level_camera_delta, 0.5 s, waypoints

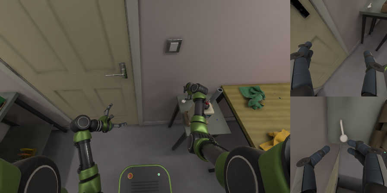R 340 815 587, 3 98 20, 22 19 -96, 44, tips 0 -31 145, 12 30 146, -12 30 146. L -176 696 345, 38 54 75, 64 43 -64, 126, tips 0 75 145, 12 -74 147, -12 -74 147. Base. Camera 929, 0 82 57, 100 0 0

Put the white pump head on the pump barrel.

R500555499477500504501t500500500i500500500m500500500 L500500500 B500500500
